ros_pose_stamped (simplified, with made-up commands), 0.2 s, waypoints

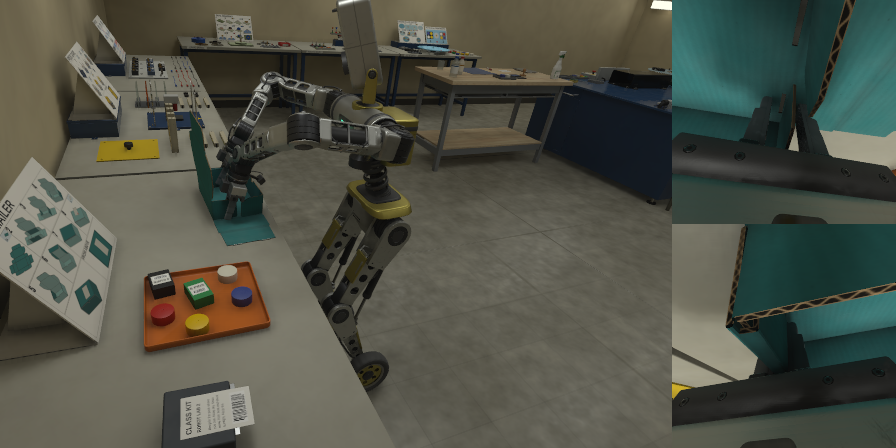R 494 -244 29, 47 1 -88, -6 100 -2, 9. L 508 2 22, 29 0 -96, 0 100 0, 29. Base. Camera 704 1223 708, -38 -78 -50, -92 39 9
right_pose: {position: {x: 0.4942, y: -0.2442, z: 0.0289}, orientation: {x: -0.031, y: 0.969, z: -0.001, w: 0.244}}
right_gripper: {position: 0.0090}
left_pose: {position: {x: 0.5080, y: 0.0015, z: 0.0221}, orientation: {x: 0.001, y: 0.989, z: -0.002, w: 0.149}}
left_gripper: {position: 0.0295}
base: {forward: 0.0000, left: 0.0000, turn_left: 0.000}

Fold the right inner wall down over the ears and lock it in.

right_pose: {position: {x: 0.4959, y: -0.2471, z: 0.0109}, orientation: {x: -0.030, y: 0.970, z: -0.014, w: 0.243}}
right_gripper: {position: 0.0000}
left_pose: {position: {x: 0.5092, y: 0.0014, z: 0.0211}, orientation: {x: 0.003, y: 0.989, z: 0.000, w: 0.146}}
left_gripper: {position: 0.0395}
base: {forward: 0.0001, left: 0.0000, turn_left: 0.000}
